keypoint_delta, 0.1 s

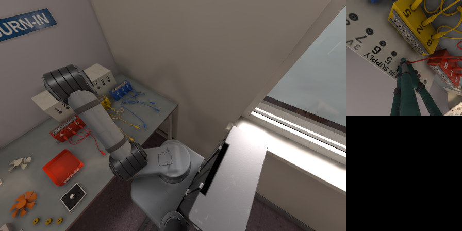R -581 573 531, -64 60 48, 48 80 -36, 19. Base. Camera 727, 0 82 58, 100 0 0

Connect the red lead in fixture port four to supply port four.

R500500501498496502502503498 B500500500
